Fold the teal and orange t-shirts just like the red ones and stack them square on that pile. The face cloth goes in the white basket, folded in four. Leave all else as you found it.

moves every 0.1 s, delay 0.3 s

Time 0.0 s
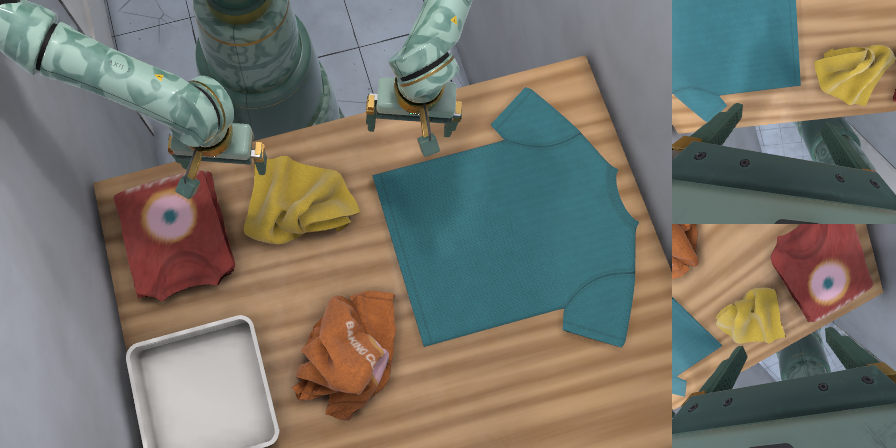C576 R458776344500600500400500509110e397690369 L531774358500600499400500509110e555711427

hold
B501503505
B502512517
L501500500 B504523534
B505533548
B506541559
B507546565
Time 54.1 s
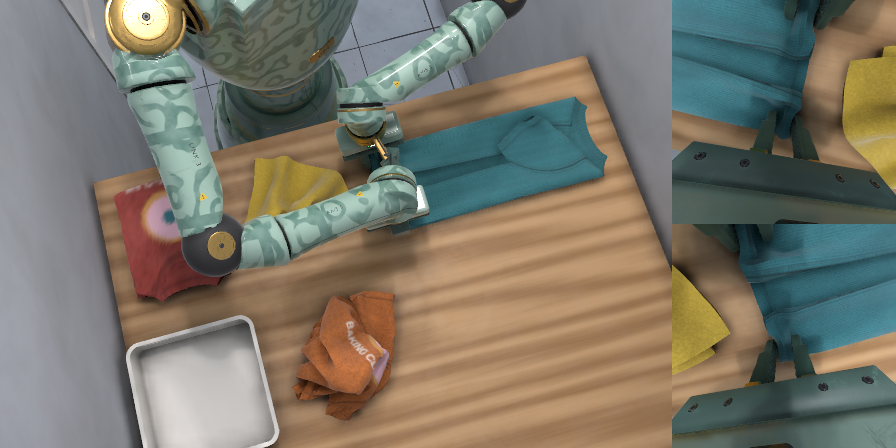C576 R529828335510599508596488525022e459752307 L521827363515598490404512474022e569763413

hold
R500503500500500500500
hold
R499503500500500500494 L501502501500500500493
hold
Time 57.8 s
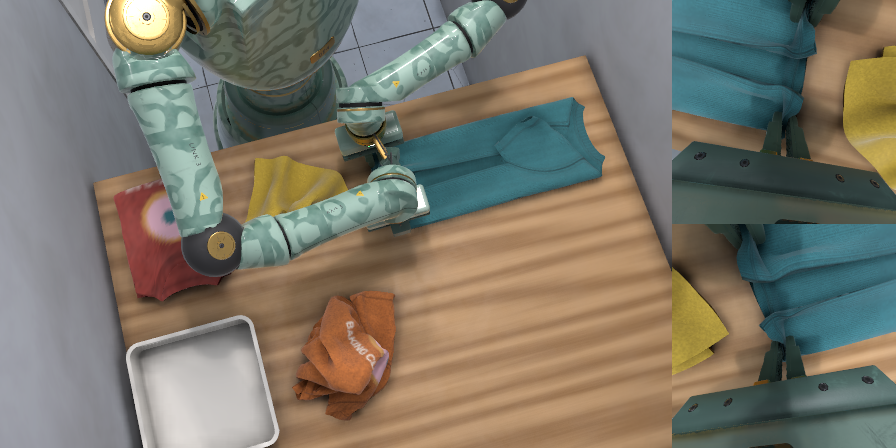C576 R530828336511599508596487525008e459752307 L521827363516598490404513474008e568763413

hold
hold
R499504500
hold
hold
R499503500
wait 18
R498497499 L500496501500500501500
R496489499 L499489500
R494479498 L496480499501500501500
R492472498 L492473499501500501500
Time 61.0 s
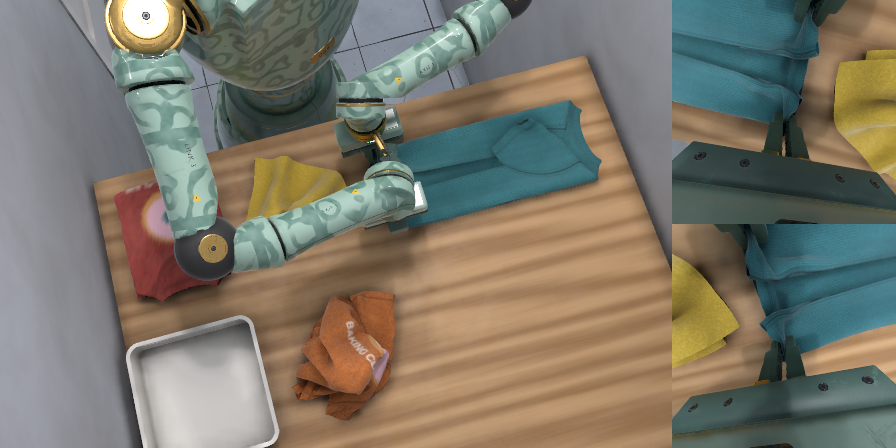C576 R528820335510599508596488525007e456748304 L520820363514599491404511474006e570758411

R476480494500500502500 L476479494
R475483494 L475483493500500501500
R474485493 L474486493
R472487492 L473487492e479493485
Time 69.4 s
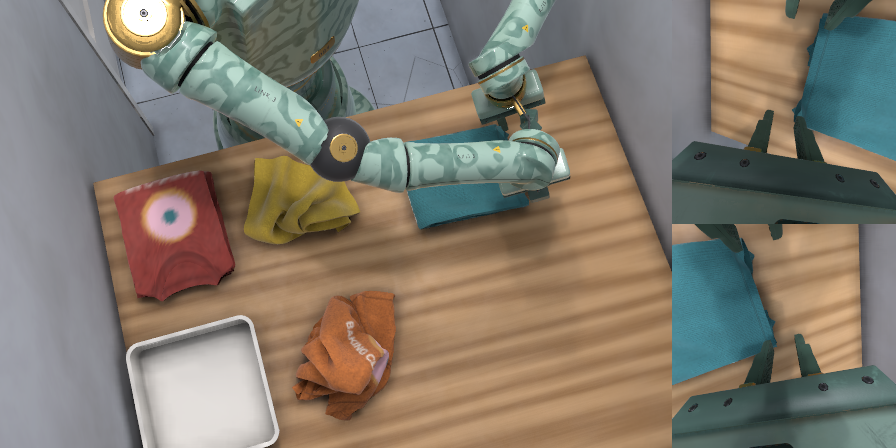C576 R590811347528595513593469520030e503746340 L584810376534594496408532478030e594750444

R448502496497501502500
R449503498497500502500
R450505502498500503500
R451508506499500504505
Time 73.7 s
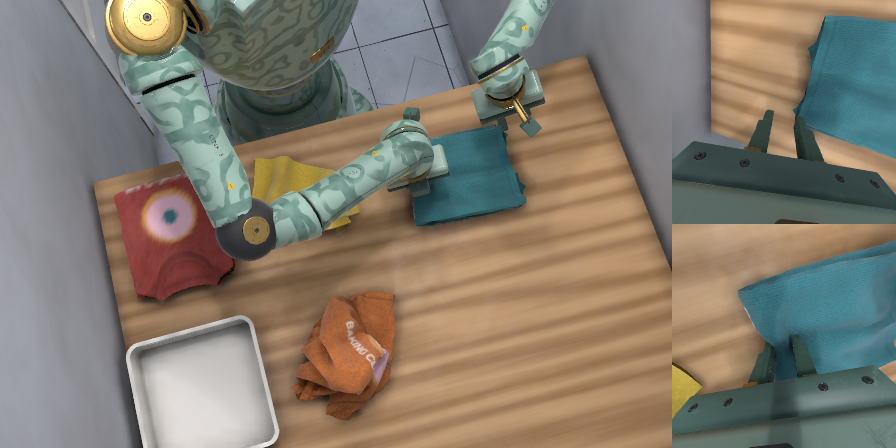C576 R542827353521598505596479520024e470756313 L584810376534594496408532478030e594750444

R502502500
R502503500500500501494
R502502501
R502502501500500500495
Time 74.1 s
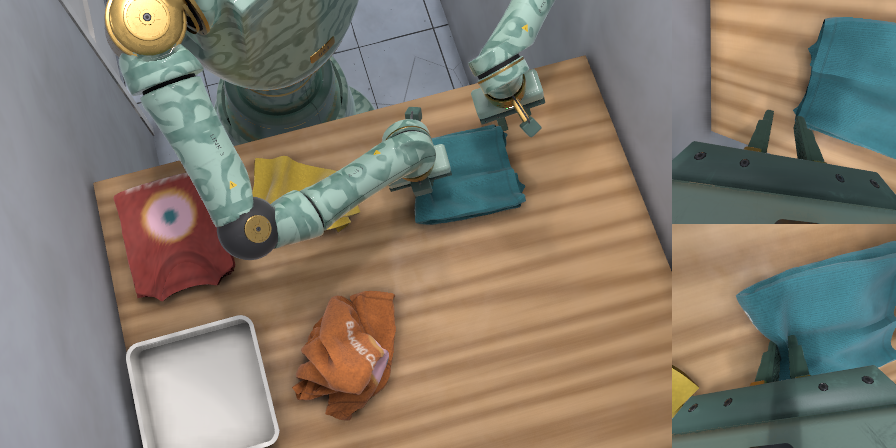C576 R542827353521598505595478520013e471756313 L584810376534594496408532478030e594750444

R502502501500500500495
R502502501
hold
hold
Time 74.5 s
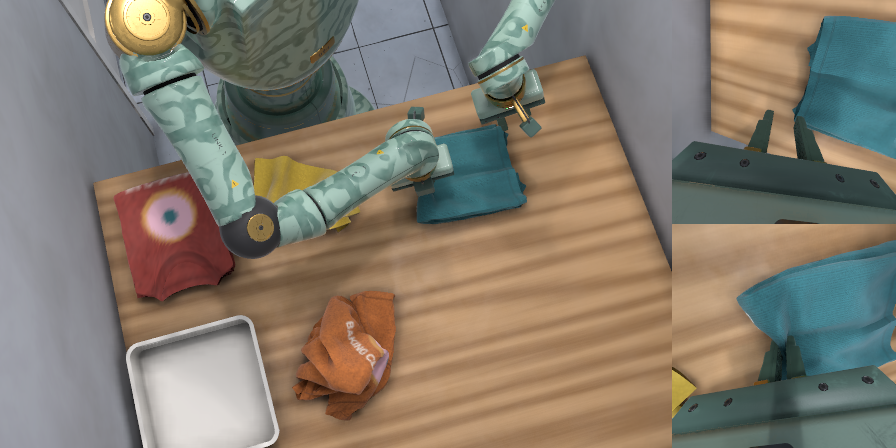C576 R543827353521598505596479521008e471756314 L584810376534594496408532478030e594750444

hold
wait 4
R501495500499500503500
R502487500499500505500
R502482501499500506500
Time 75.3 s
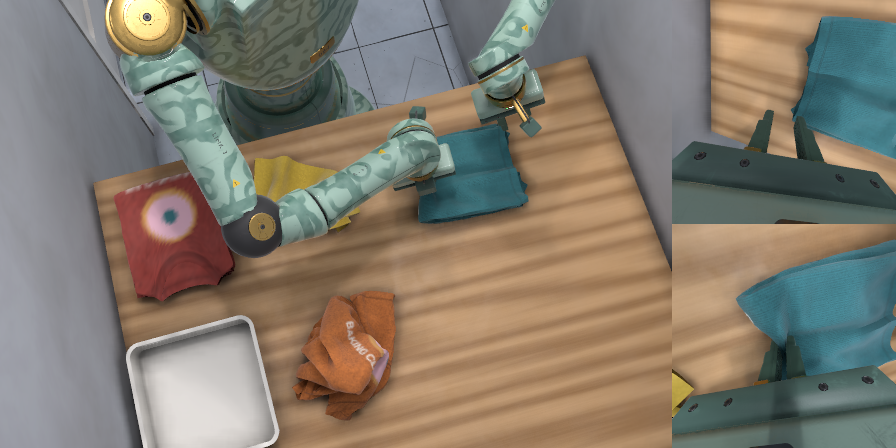C576 R544827353521598505596479521008e472756314 L584810376534594496408532478030e594750444

R502480501499500505500
R501480500498500505500
R502480500498499506500
R502480501498499506500
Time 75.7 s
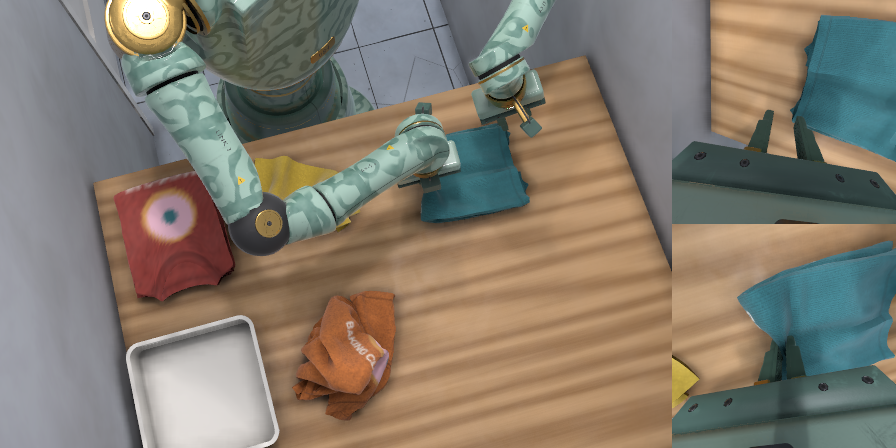C576 R545823353515599504597484521008e475753314 L584810376534594496408532478030e594750444

R502481501499500505500
R501488500
R500495500500500502500
hold
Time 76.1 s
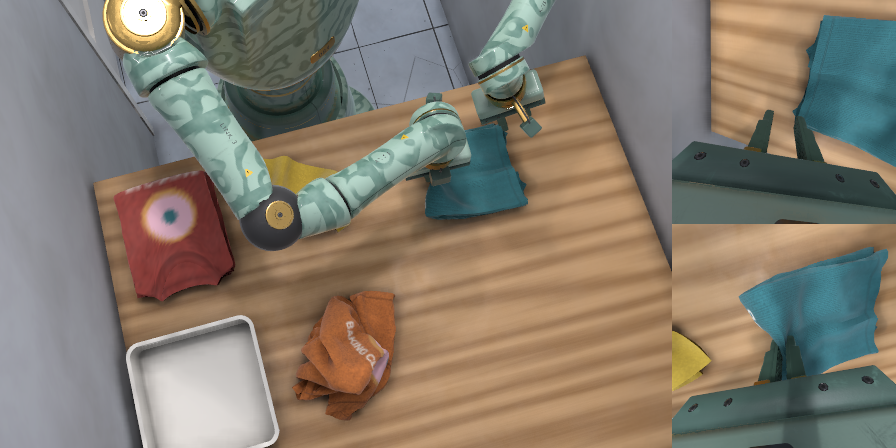C576 R546815353508600502597492522008e480746315 L584810376534594496408532478030e594750444

hold
hold
hold
R500496500 L499496501
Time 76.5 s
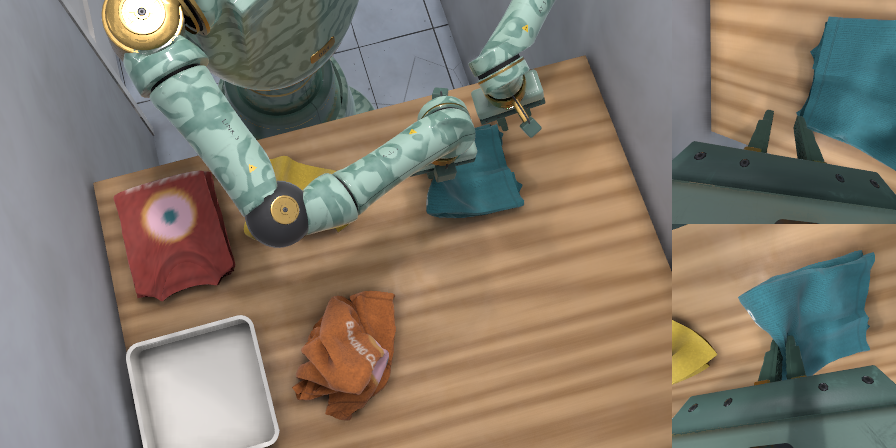C576 R546812353504600501597495522008e482744315 L584810376534594496408532478030e594750444

R500491500e499491501 L499491501e498493501
R500484500e498483503 L500484500e497485501
R499479500499500499500e497478504 L500479500e496478501
R499476501e497476504 L499475501e497475501
R500473500e498474503 L499473500e497473501
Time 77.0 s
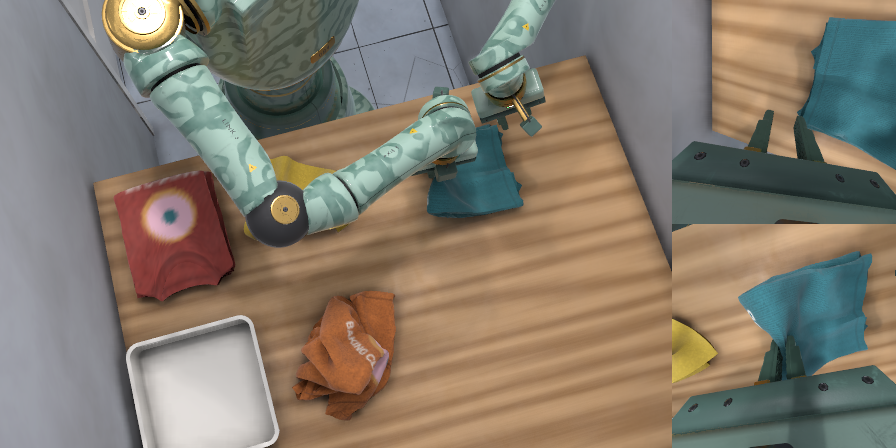C576 R546810353504600502597495522008e482742315 L584809376533594496408532479030e594749444

R500474500e498475504 L500475500e497474501
R499477500e498477504 L499478500e496476501
R499479501e498478504 L499479501e496478502
R499478500e498477504 L499477500e497477502
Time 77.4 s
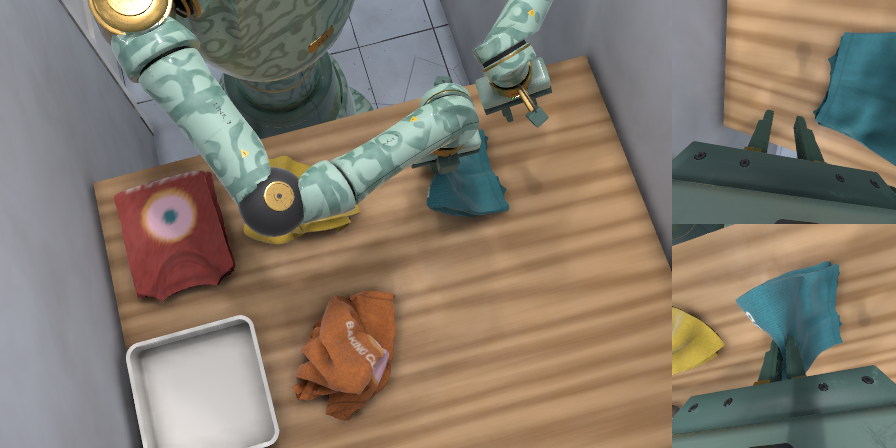C576 R546800353505600501597495522008e481732317 L584799376534594496408532478030e592739445

R499477500e498477504 L500477500e497477502
R500477500e498476504 L500478500e497477501
R500477500e499476504 L500478501e497477501
R500479500e499478504 L499479501e497478501
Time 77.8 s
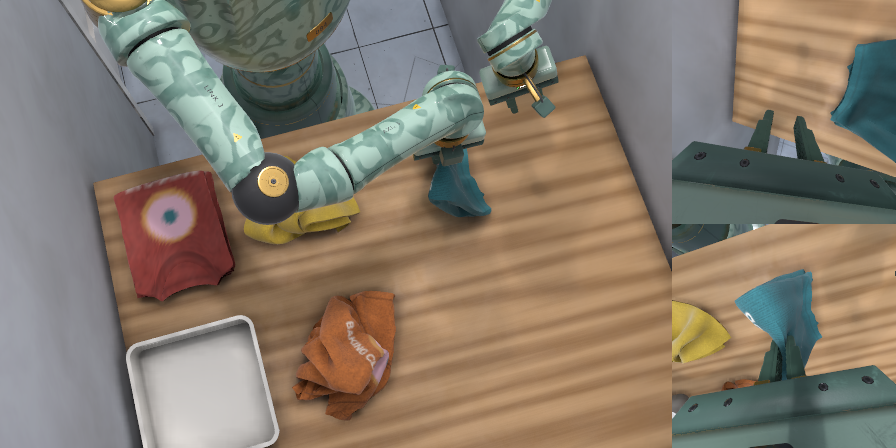C576 R546791353505600501597495522008e480723318 L584789376534594496408532478030e591729445

R499479500e499478503 L499479500e497478501
R499479501e499478503 L500479500e497478501
R500477501e499476503 L500477500e498477501
R500478501e499477503 L499478500e498478501
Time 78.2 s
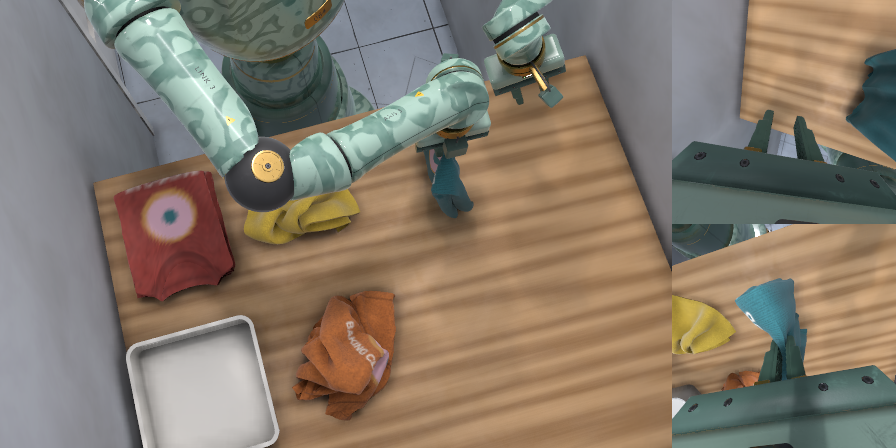C576 R546782353505600501597495522008e480713320 L584780376534594496408532478030e589719446

R500479500e499478503 L499479501e498479501
R499478500e499478502 L500479500e498478501
R499479500e499478502 L500479500e498479501
R499482500e500479503 L500481500e497480501
